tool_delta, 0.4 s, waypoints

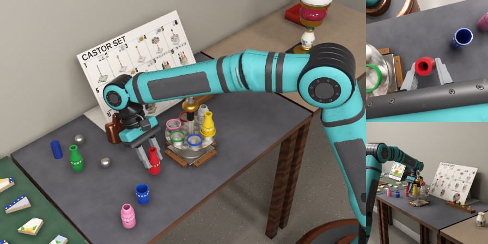R -107 944 906, 35 87 -34, -70 0 -72, 35. Camera 1009, -1 66 75, 100 2 0

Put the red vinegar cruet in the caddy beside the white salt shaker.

R503442406500500500493
